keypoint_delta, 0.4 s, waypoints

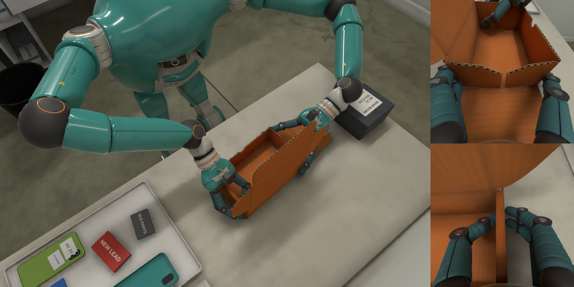R 27 767 256, 49 65 -57, -76 0 -65, 10, tips 0 -14 143, 12 13 147, -12 13 146. L 157 763 421, -71 48 -52, -58 0 81, 126, tips 0 77 145, 12 -78 144, -12 -74 147. Base. Camera 794, -4 86 51, 100 5 0

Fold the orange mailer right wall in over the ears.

R498503502499494491505493497t500502500i500499500m500499500 L499500501504503492499501502t500491503i500502501m500508503 B500500500
